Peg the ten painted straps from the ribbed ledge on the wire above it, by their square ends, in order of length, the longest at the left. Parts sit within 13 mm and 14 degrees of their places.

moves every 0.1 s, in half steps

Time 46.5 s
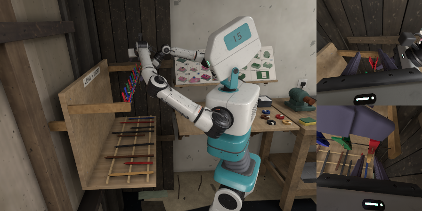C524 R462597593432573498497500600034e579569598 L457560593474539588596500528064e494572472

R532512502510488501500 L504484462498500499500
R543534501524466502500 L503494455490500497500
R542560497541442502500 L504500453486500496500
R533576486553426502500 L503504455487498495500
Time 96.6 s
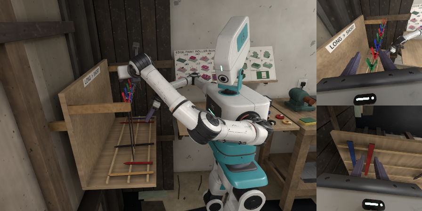C524 R468669577450587501498500400034e561609623 L460564482467543584593500536064e532581390

R490528499 L501530498485496494500
R494518500 L502530499489498495500
R498508499 L502524501
L498516499
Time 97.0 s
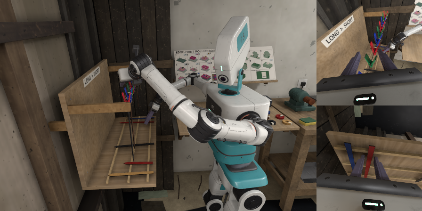C524 R467673577450587501498500400034e559609622 L461570482467549581593500538064e532580391

L498508499
R500500500
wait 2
R500500500500500500466 L498500499500500500460
L496500499500500500460
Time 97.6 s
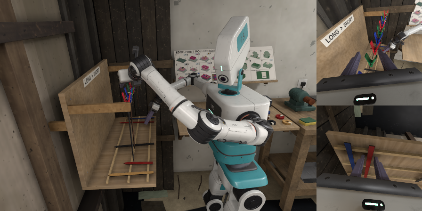C524 R467673577450587501498500400034e559609622 L460570481467549581593500538064e532581390

L496500499500500500460
L496500501
L492502498499498502461
R499498498 L493506496
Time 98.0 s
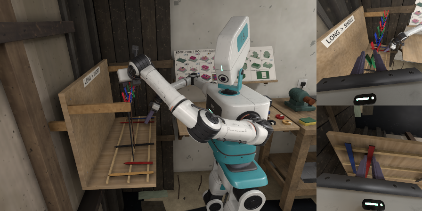C524 R467673577450587501498500400017e559609622 L460570482467548581593500538029e532580391

R500484494496504501500 L495506497498500499500
R498468483487512501500 L499506498
R498454454471530499500
R497444425453546498500
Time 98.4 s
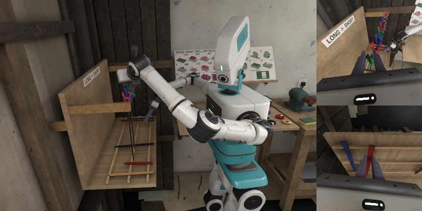C524 R467667572450587497486489402017e558608622 L459570482467548581593499538026e531580391

R498438406440558501500e478482490
R498438398436564500500e475480491
R499436394434566499500e470480488
R498436396432566499500e469480486
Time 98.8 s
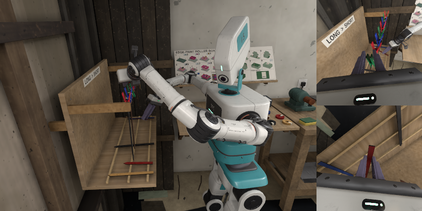C524 R466653550445582482446449433017e552604620 L459570482467548581593499538026e531580391

R496436398434566501500
R495436400436564500500
R497436400436562500500
R497438402436562500500
